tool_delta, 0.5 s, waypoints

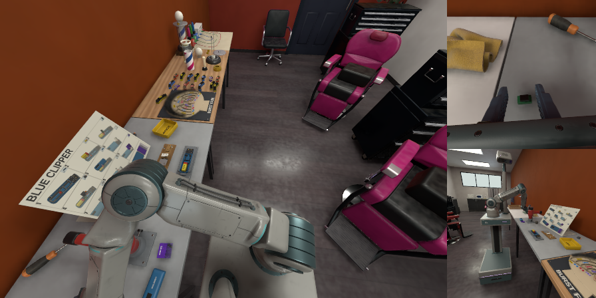R -459 662 -129, -77 64 -6, -7 0 100, 41. Base. Camera 730, 0 81 59, 100 0 0

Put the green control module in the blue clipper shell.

R488502513501500499500 B500500500
